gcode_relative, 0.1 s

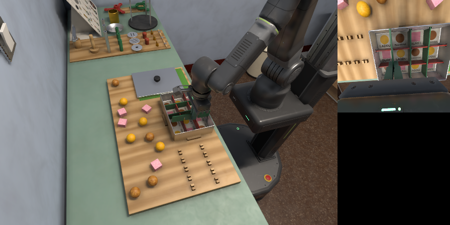R 454 57 88, 7 0 -100, 0 -100 0, 3. Base. Camera 721 536 749, -21 -61 -77, -96 28 3

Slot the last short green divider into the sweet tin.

G91 G1 X0.6 Y-0.1 Z-4.6 A0.1 B1.1 C0.0 S3.7
